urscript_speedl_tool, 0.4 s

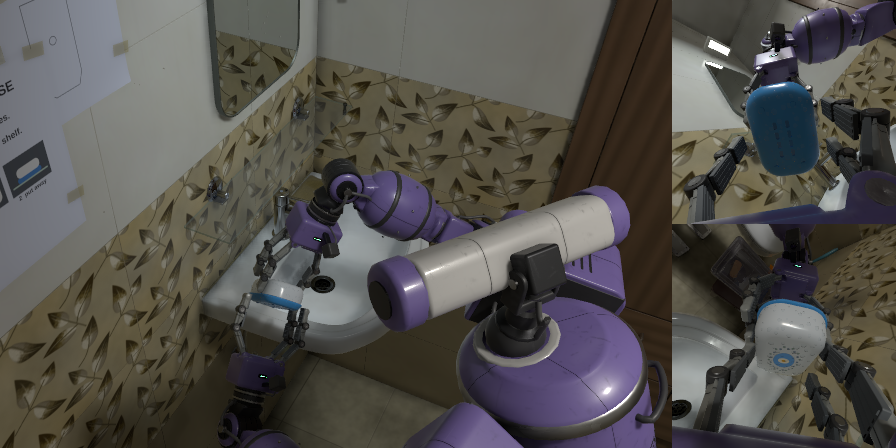R -67 944 936, -46 86 -23, -86 -49 -12, 77. L -81 978 899, 21 -62 76, 87 47 14, 104. Camera 1960, 3 64 76, 100 -5 0

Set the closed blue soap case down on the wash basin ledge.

speedl(in_tool([-0.050, -0.008, 0.011, 0.06, -0.17, -0.22]), a=5) # right
rq_move(146) # right
speedl(in_tool([0.005, -0.007, -0.091, 0.00, 0.00, 0.00]), a=5) # left
rq_move(49) # left
